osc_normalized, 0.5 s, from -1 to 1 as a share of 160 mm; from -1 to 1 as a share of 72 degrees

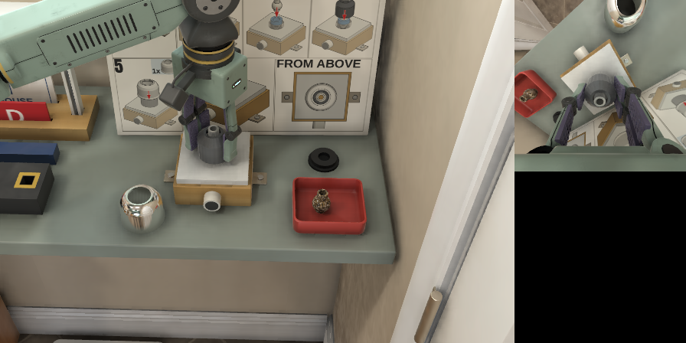R 647 -411 78, 0 0 -100, 75 66 0, 44. Camera 1 -317 691, 67 -16 -72, -23 -97 1

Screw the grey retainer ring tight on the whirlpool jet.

[0.001, 0.001, -0.002, 0.004, 0.001, -0.002, 0.02]
